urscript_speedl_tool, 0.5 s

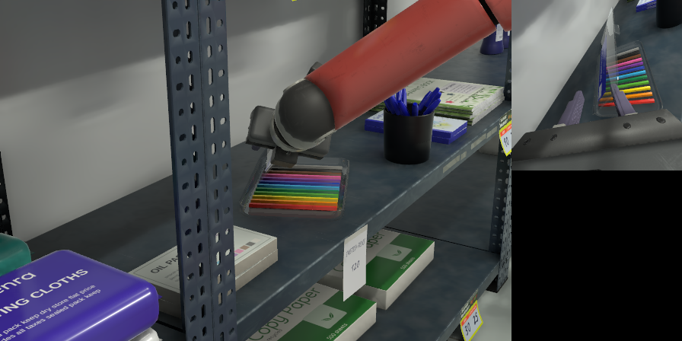R 24 352 1064, -17 49 86, 96 26 4, 49. Camera 469, -1 34 94, 100 2 0

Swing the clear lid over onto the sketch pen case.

speedl(in_tool([-0.054, 0.083, 0.026, -0.04, -0.32, 0.60]), a=5)
rq_move(127)
